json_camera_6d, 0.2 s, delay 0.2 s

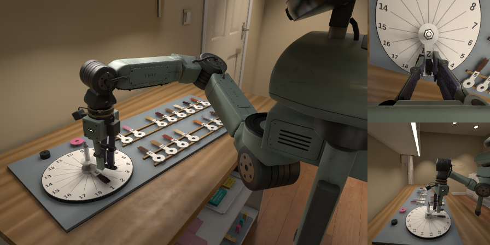R -223 107 762, -9 87 48, 37 -41 83, 17. Base. Camera 518, 3 -89 -45
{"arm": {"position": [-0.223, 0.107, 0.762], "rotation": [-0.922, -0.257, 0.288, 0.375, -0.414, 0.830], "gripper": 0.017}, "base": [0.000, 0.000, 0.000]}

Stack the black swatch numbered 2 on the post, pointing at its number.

{"arm": {"position": [-0.223, 0.122, 0.770], "rotation": [-0.922, -0.258, 0.287, 0.374, -0.412, 0.831], "gripper": 0.011}, "base": [0.000, 0.000, 0.000]}
